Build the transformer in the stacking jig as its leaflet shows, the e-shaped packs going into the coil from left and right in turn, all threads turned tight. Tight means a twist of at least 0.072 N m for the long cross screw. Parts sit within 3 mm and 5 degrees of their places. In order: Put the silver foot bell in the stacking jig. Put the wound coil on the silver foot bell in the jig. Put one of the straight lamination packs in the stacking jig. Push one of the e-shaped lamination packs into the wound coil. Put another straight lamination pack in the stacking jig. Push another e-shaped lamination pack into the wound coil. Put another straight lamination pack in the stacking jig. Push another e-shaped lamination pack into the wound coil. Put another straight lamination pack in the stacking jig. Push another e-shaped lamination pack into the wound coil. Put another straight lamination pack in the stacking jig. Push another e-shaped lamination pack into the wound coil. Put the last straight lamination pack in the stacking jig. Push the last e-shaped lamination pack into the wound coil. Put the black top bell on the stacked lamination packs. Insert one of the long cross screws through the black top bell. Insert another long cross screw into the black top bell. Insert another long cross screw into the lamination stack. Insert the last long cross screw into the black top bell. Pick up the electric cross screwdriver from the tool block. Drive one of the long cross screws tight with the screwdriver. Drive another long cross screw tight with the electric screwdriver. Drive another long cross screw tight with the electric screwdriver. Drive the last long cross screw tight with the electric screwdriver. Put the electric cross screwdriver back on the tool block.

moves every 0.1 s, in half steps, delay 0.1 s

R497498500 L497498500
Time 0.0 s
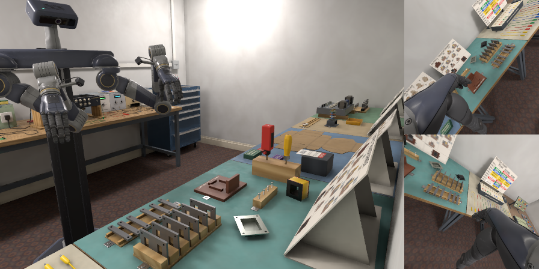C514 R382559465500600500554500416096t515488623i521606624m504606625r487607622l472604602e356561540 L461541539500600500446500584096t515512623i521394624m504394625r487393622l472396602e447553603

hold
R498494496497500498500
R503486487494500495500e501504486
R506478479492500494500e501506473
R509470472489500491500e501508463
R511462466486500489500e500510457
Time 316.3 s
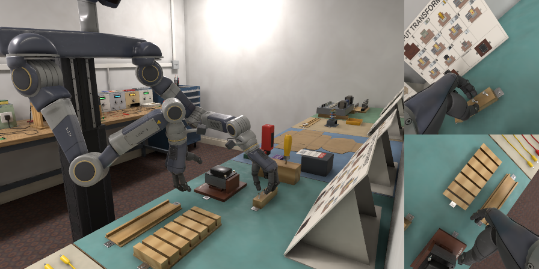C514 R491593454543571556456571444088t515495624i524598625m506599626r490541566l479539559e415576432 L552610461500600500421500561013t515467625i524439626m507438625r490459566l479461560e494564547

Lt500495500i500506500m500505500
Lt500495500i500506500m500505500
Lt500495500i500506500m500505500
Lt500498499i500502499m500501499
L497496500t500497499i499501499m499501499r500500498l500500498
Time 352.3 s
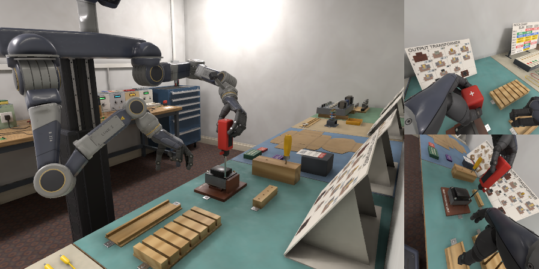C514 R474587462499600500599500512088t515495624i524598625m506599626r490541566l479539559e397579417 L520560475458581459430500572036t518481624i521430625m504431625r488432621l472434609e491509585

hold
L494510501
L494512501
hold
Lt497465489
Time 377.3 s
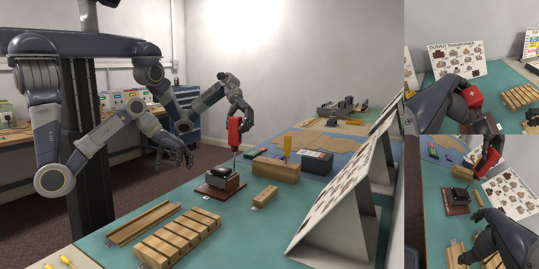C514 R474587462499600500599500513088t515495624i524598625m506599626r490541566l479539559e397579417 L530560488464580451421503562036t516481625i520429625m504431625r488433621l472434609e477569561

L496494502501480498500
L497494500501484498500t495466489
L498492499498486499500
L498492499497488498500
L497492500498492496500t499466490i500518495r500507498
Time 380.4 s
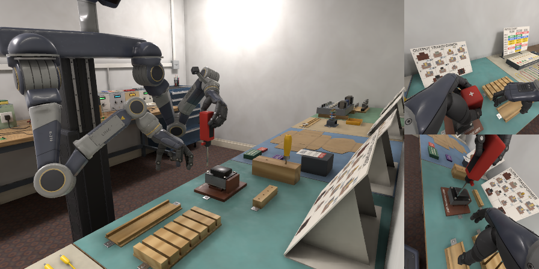C514 R474587462499600500599501512088t515495624i524598625m506599626r490541566l479539559e397579417 L504555487459581457431503572036t517482625i520430625m505431625r488432621l472434609e468574560

L498506503
L499504502
L499504502
L499502502
hold
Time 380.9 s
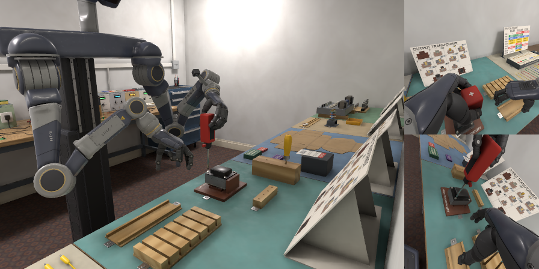C514 R474587462499600500599501512088t515495624i524598625m506599626r490541566l479539559e397579417 L504557488459580457431503572036t517482625i520430625m505431625r488432621l472434609e466575559

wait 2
L498500499
L498502499
L496504499
L496504499
L496504499
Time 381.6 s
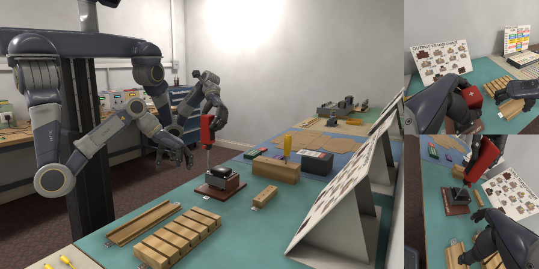C514 R474587462499600500599501512088t515495624i524598625m506599626r490541566l479539559e397579417 L504558488459581457431503572036t517482625i520430625m505431625r488432621l472434609e465576558

L497506500
L497506500
L499506502
L499508502
L497508500
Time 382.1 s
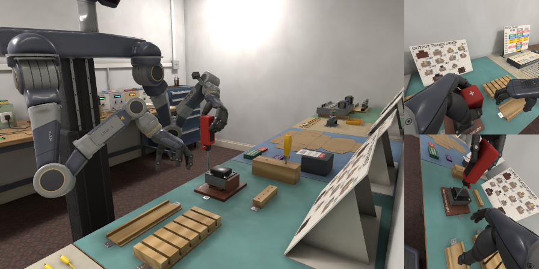C514 R474587462500600500599500513088t515495624i524598625m506599626r490541566l479539559e397579417 L504559488459580457431504572036t519481625i521430625m505431625r488433621l472434609e464576557

L497508500
hold
hold
Lt499465490
hold
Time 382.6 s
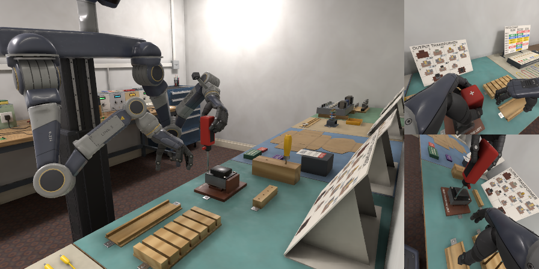C514 R474587462499600501599500512088t515495624i524598625m506599626r490541566l479539559e397579417 L504559488460580456431504572036t519481625i521430625m505431625r488434620l472434609e463577557

hold
L497508500t498465489
hold
hold
hold
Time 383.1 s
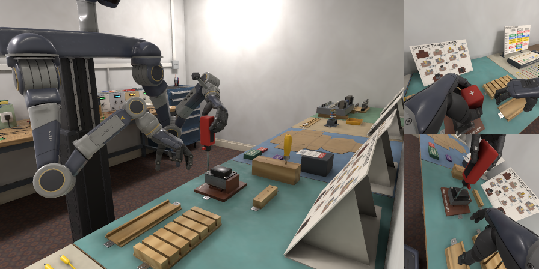C514 R474587462500600501599500512088t515495624i524598625m506599626r490541566l479539559e397579417 L504559488460580456431504572035t519481625i521430625m505431625r488434620l472434609e463577557

hold
hold
Lt497466489
hold
L497508500
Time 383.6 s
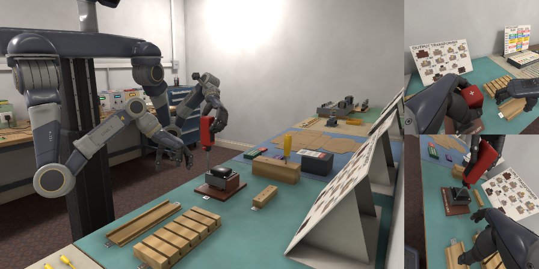C514 R474587462499600501599500512088t515495624i524598625m506599626r490541566l479539559e397579417 L504560488460580456431504572036t519481625i521430625m505431625r488434620l472434609e463577557

hold
hold
Lt496466489
hold
hold
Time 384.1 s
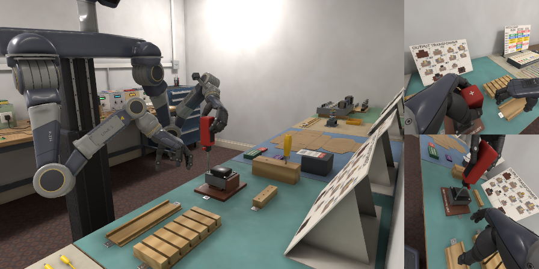C514 R474587462500600501599500512088t515495624i524598625m506599626r490541566l479539559e397579417 L504560488460580456431504572036t519481625i521430625m505431625r488433620l472434609e463577557

L497508500
hold
hold
hold
hold
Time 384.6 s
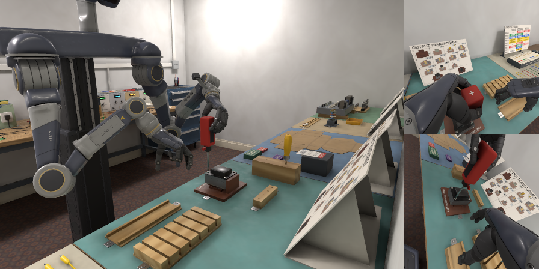C514 R474587462500600501599500512088t515495624i524598625m506599626r490541566l479539559e397579417 L504560488459580457431504572036t518481625i521430625m505431625r488433621l472434609e463577557

L497508500
hold
Lt495466489
hold
hold
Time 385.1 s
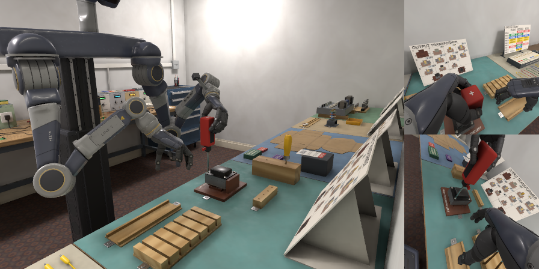C514 R474587462500600501599500512088t515495624i524598625m506599626r490541566l479539559e397579417 L504560488459580457431504572036t518481625i521430625m505431625r488433621l472434609e463577557

hold
hold
hold
hold
hold
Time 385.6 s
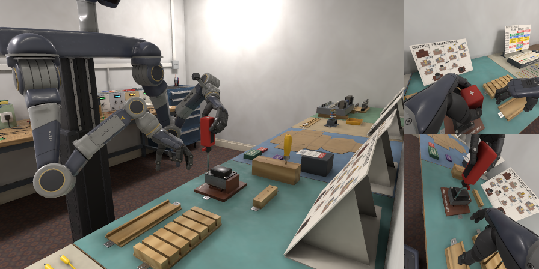C514 R474587461499600501599500512088t515495624i524598625m506599626r490541566l479539559e397579417 L504560488459580456430504572036t518481625i520430625m505431625r488434620l472434609e463577557

L496510502
L496512502
hold
Lt492466489i501520495
hold
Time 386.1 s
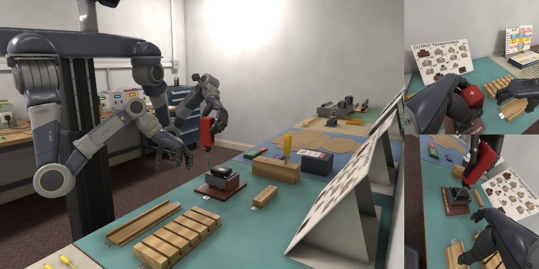C514 R474587461500600501599500512088t515495624i524598625m506599626r490541566l479539559e397579417 L505560488460580456429504571035t521481625i520429625m505432624r488436620l472434609e462578556

Lt489466489
hold
Lt487466488r500501500
L494508501
L494504501
L494498501t486465488
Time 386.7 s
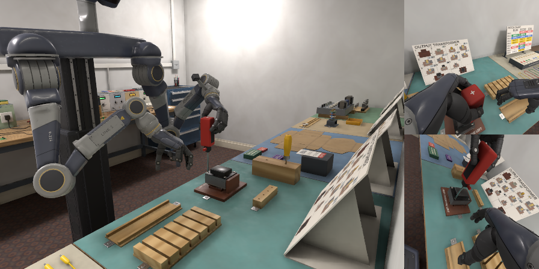C514 R474587461500600501599500512088t515495624i524598625m506599626r490541566l479539559e397579417 L505561488461580455429504570035t522481625i521429625m505432624r488436620l472434609e461578556

L494496501
L494496501502504501500
L493496502502492501500
L493496502500480500500t486465488r500502500
L493496502500474500500
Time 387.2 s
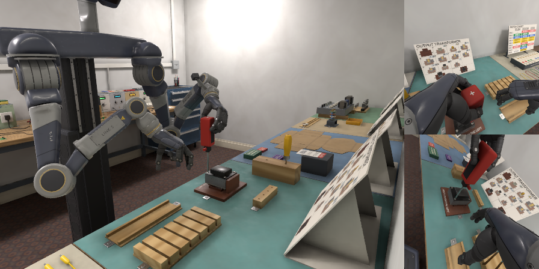C514 R474587462499600501599501512088t515495624i524598625m506599626r490541566l479539559e397579417 L505560488462581454426503567036t519481625i521429625m504432624r488435620l472434609e461578555

L495496504500474500500
L496496502500478500500t492466488r501506498
L499494502500482500500e485514471
L500494500500484497500t497466489i499518495
L498494499500488497500
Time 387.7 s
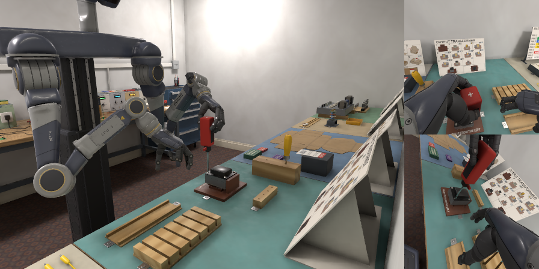C514 R474587462499600500599500513088t515495624i524598625m506599626r490541566l479539559e397579417 L504559488474580447411502546036t510482624i522431626m504430625r487430622l472434609e453583546

L497492500500492497500t501465490i499517495
L497492500498494496500
hold
L497496500t503465490r500508497
Lt505465490i500516495
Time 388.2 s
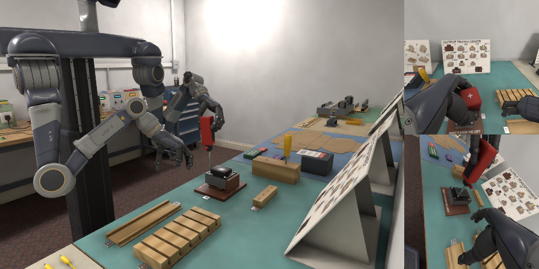C514 R474587462499600500599501512088t515495624i524598625m506599626r490541566l479539559e397579417 L504559488478581445408503540036t510482624i521432626m505430625r488430622l472434609e452583544

hold
L499494502t505464489r500507498
L506478505500502500500
L518464509500504500500t506464489r500506498
L546468523500508500500
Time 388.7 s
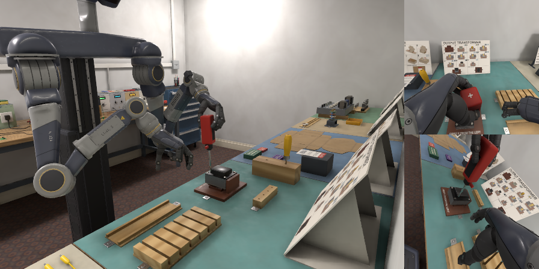C514 R474587461499600501599500512088t515495624i524598625m506599626r490541566l479539559e397579417 L505557488478580445409503541036t511482624i522431626m505431625r487430621l472434609e455582548

L571482535500512500500e560458559
L584488542501514498500e555458550
L584490542501514498500e553458539
L582490541500514500500t505464489e554458532
L582488541500514500500e555454527
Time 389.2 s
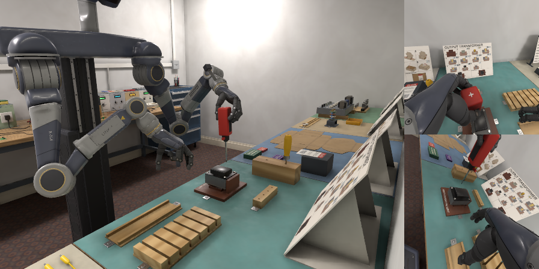C514 R474587462499600500599501513088t515495624i524598625m506599626r490541566l479539559e397579417 L524552497472581448414503551036t513482624i522431626m505431625r487431621l472434609e472571562

L584488542501514498500e556452523
L584490542501514498500t505465489i499518494e556450516
L585490541501514498500e555446510
L583490539501514498500e556442506
L581490540500512500500e556440500
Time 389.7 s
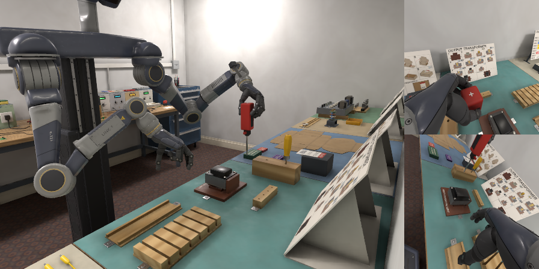C514 R474587462499600500599500513088t515495624i524598625m506599626r490541566l479539559e397579417 L550550510464581454423503564036t516482624i522430625m505431625r487432621l472434609e490554568

L578494540500512500500e556438493
L567506534501510498500e547446488
L555518527501506498500e533460487
L534526519
L517526511
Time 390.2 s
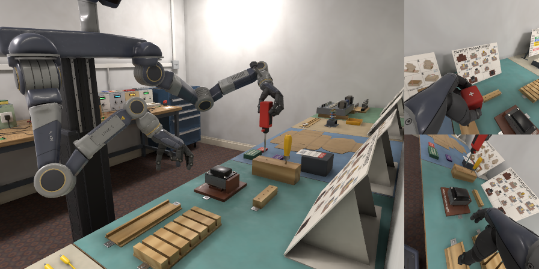C514 R474587462499600500599501512088t515495624i524598625m506599626r490541566l479539559e397579417 L567551519460581457429502570036t516482624i522430625m505431625r487432620l472434609e500542566

L505516504501500498500t504465489
L499506502
hold
hold
L497496500
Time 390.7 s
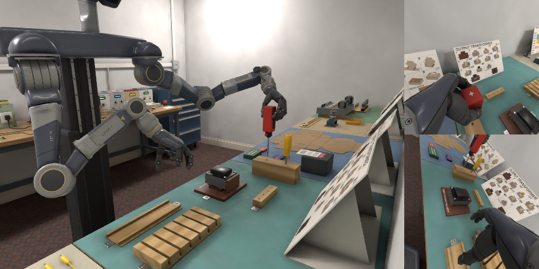C514 R474587462499600501599501512088t515495624i524598625m506599626r490541566l479539559e397579417 L570556520460581457429502571036t517482624i522430625m505431625r487432620l472434609e501542565

hold
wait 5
L496504499
L493514499
L493516499
L496512499
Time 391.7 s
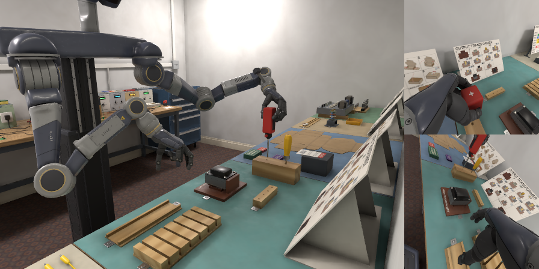C514 R474587462499600500599501512088t515495624i524598625m506599626r490541566l479539559e397579417 L570558520460581457429502571036t517482624i522430625m505431625r487432620l472434609e501543565

L497512500
L497512500
L496506499
hold
hold
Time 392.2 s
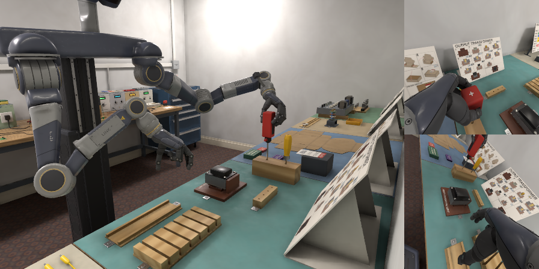C514 R474587462499600500599501512088t515495624i524598625m506599626r490541566l479539559e397579417 L570562520460581457429502571036t517482624i522430625m505431625r487432620l472434609e500545564

hold
hold
hold
L497494500
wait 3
L497512500
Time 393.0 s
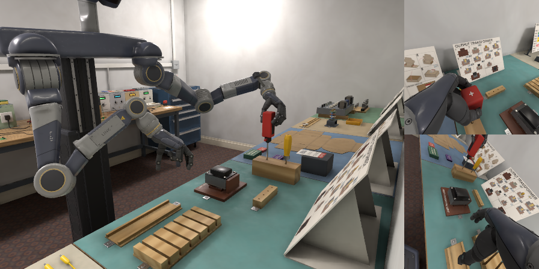C514 R474587462499600500599501512088t515495624i524598625m506599626r490541566l479539559e397579417 L570561520460581457429502571036t517482624i522430625m505431625r487432620l472434609e500545564

L497532500
L496542499
L496542499
L498538499
L496532499
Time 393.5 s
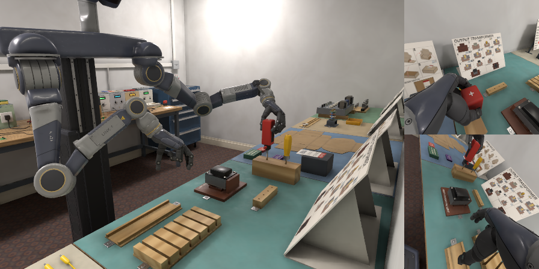C514 R474587462499600500599501512088t515495624i524598625m506599626r490541566l479539559e397579417 L570571520460581457429503571036t517482624i522430625m505431625r487432620l472434609e498548563

L496516499
hold
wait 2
Lt501482497i499510498m500505498r501502500
Lt500499500i500501500m500501500r500501500
Lt500501500i500498500m500498500r500498500l500498500
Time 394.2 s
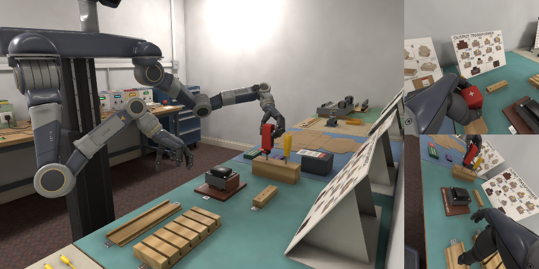C514 R474587462499600500599501512088t515495624i524598625m506599626r490541566l479539559e397579417 L570575520460581457429502571037t517482625i521430626m505431625r487432621l472434609e498550562

Lt500502500i501497500m500497500r500497500l500497500
Lt501502500i500496500m500496500r500496500l500495500
Lt500506499i500493500m500493500r500492500l500488500
Lt499511499i500486499m500485500r500484501l499479500
Lt498508500i500488500r500486501l500483500
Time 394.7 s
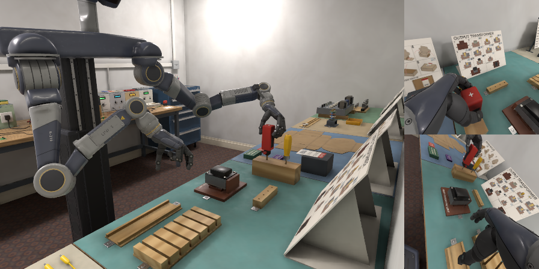C514 R474587462499600500599500512088t515495624i524598625m506599626r490541566l479539559e397579417 L570574520461581457429503571050t517488624i521422626m505424625r487425621l472424610e498550562

Lr500491500
Lm499497500
hold
Lt500499500
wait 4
Lr500499500
hold
L496488499
L497468500e504486508
